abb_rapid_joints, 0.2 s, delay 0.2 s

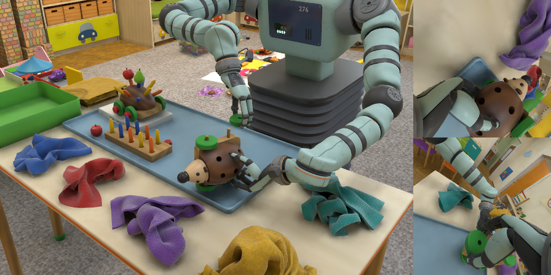R joints 91 27 -69 85 90 -67 36, 528 105 162, 0 -2 -100, 49 87 -1, 46, tips 13 10 104, 20 69 106, 5 69 105. L joints 55 38 -31 49 142 -86 115, 626 156 87, 10 -98 19, -2 19 98, 34, tips 14 -7 104, 14 -69 105, 6 -38 53. Torso joints 192. Base. Camera 1278 658 609, -66 -58 -47, -66 75 -1
T_ROB_R: MoveAbsJ [90.6,26.9,-68.6,85.3,89.8,-67.2,36.3], vmax, fine, tool0;
T_ROB_R: g_MoveTo 46.4;
T_ROB_R: Set_thumb [13.0,10.2,104.5];
T_ROB_R: Set_index [20.2,69.3,105.5];
T_ROB_R: Set_middle [5.2,69.3,105.3];
T_ROB_L: MoveAbsJ [55.1,37.8,-31.2,49.5,142.4,-86.3,115.2], vmax, fine, tool0;
T_ROB_L: g_MoveTo 33.8;
T_ROB_L: Set_thumb [13.8,-7.2,104.5];
T_ROB_L: Set_index [13.8,-69.4,104.8];
T_ROB_L: Set_middle [5.6,-37.6,53.0];
Set_torso [192.3];
Set_base [0.0,0.0,0.0];

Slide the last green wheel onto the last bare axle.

T_ROB_R: MoveAbsJ [94.8,21.3,-65.1,68.1,97.8,-69.0,23.1], vmax, fine, tool0;
T_ROB_R: g_MoveTo 31.5;
T_ROB_R: Set_thumb [13.7,21.5,103.4];
T_ROB_R: Set_index [19.5,64.9,105.4];
T_ROB_R: Set_middle [5.2,62.2,104.3];
T_ROB_L: MoveAbsJ [54.9,37.8,-31.1,49.8,142.3,-86.0,114.9], vmax, fine, tool0;
T_ROB_L: g_MoveTo 18.5;
T_ROB_L: Set_thumb [13.7,-36.0,98.4];
T_ROB_L: Set_index [15.7,-44.9,101.5];
T_ROB_L: Set_middle [5.6,-37.7,52.9];
Set_base [-0.1,0.1,0.0];
